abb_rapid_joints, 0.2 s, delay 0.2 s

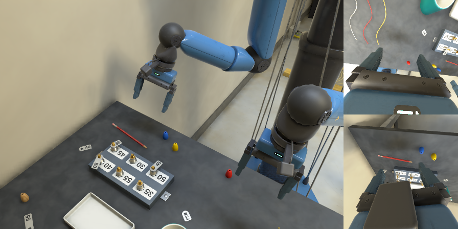R joints 50 -8 128 5 -100 130, 323 -477 983, 29 -20 -94, 1 98 -21, 94. L joints -34 26 93 4 -107 -151, 518 -93 1027, 13 -16 -98, -12 -98 15, 94. Torso joints 768. Camera 968 -121 1602, -67 -29 -68, -40 92 0
T_ROB_R: MoveAbsJ [50.3,-8.0,127.7,5.3,-99.6,130.2], vmax, fine, tool0;
T_ROB_R: g_MoveTo 94.0;
T_ROB_L: MoveAbsJ [-33.6,26.5,92.6,3.7,-107.3,-151.1], vmax, fine, tool0;
T_ROB_L: g_MoveTo 94.0;
Set_torso [767.6];

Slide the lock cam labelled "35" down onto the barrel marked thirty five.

T_ROB_R: MoveAbsJ [45.0,0.1,117.7,1.0,-102.8,142.3], vmax, fine, tool0;
T_ROB_R: g_MoveTo 45.7;
T_ROB_L: MoveAbsJ [-33.6,26.5,92.5,3.8,-107.2,-151.2], vmax, fine, tool0;
